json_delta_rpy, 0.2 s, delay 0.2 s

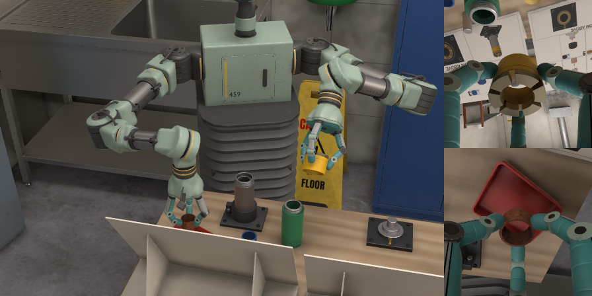R 532 -214 87, 0 0 -100, -62 -78 0, 34, tips 0 -26 146, 21 12 146, -22 13 146. L 546 117 252, 68 -32 -66, 21 95 -25, 51, tips 0 32 145, 29 -17 146, -31 -17 146. Camera 1808 -210 1151, -83 6 -55, 9 100 -2

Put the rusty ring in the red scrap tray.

{"right": {"position": {"x": 0.1, "y": 0.1, "z": 0.1}, "rotation": {"roll": -0.1, "pitch": -0.1, "yaw": -0.2}, "grip": 0.14}, "left": {"position": {"x": 0.0, "y": 0.1, "z": 0.0}, "grip": 0.26}}
